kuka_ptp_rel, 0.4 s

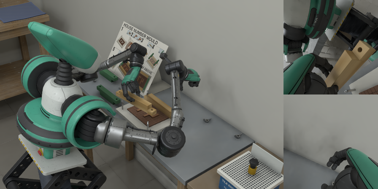R joints 82 43 -50 105 52 -80 56, 617 -125 196, 15 25 -96, 99 -4 15, 42, tips 15 18 124, 24 75 126, 6 75 125, -10 40 66, -21 39 60. L joints 75 21 -47 99 113 -104 -100, 392 -27 165, 7 -50 -86, 99 15 -1, 23, tips 15 -29 124, 23 -66 125, 6 -66 125, -10 -42 56, -22 -41 51. Torso joints 182. Base. Camera -400 -1174 1089, 49 68 -55, 81 -59 0

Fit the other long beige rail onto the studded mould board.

L: PTP_REL {A1 2.76, A2 4.57, A3 -8.22, A4 -4.11, A5 4.16, A6 -0.75, A7 -13.41}
L: GRIP(7.7)
